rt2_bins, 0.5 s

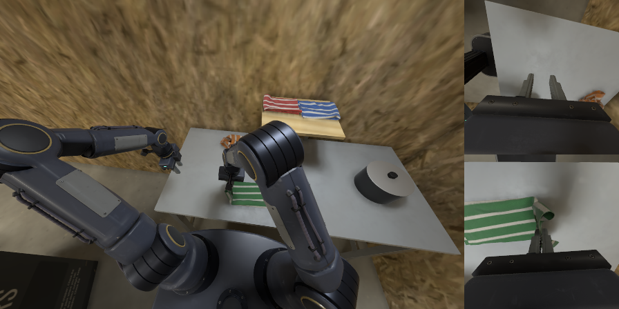R 392 69 105, -1 6 -100, -8 100 6, 3. L 416 325 162, 6 -12 -99, 99 10 5, 32. Base. Head 8 52. Camera 47 13 791, 61 9 -79, 14 -99 0

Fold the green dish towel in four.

0 132 75 148 156 130 127 252 128 128 128 128 128 128 180 128 128 128 128 128
